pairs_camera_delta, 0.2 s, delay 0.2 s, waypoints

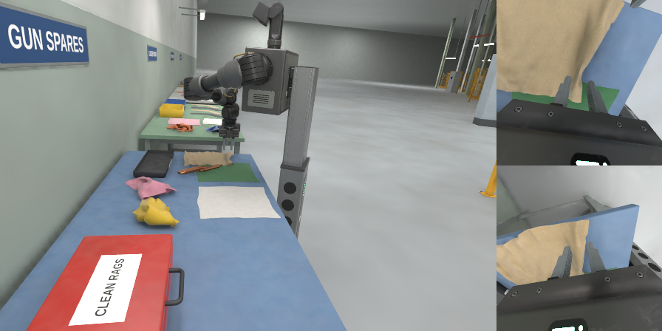R -112 -141 1890, -5 98 20, 99 2 17, 29. L -118 -102 1754, -9 90 44, 98 1 17, 30. Base. Camera 1351, 7 -95 -32

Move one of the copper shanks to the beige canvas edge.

R: position x=+0 y=-3 z=-2 rotation rx=+0.0 ry=+0.0 rz=-0.1 | L: position x=+0 y=-3 z=-2 rotation rx=-0.1 ry=+0.0 rz=-0.1 | base forward=+0 left=+0 turn_left=-0.1
